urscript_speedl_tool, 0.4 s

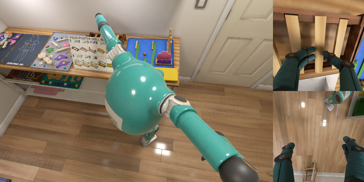R 354 960 148, 0 100 1, 2 -1 100, 126, tips 0 -75 146, 12 74 147, -12 74 147. L -329 955 1196, 20 98 -5, 96 -20 -17, 18, tips 0 20 145, 12 -15 146, -12 -15 146. Base. Camera 1024, -5 86 51, 100 5 0

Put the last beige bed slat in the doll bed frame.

speedl(in_tool([0.000, 0.000, 0.000, 0.00, 0.00, 0.00]), a=5) # right
rq_move(0) # right
set_thumb([0.000, 0.000, 0.000]) # right
set_index([0.000, 0.000, 0.000]) # right
set_middle([0.000, 0.000, 0.000]) # right
speedl(in_tool([-0.001, 0.007, 0.021, 0.44, 0.00, -0.01]), a=5) # left
rq_move(249) # left
set_thumb([0.000, 0.000, 0.000]) # left
set_index([0.000, 0.000, 0.000]) # left
set_middle([0.000, 0.000, 0.000]) # left
set_base([0.000, 0.000, 0.000])
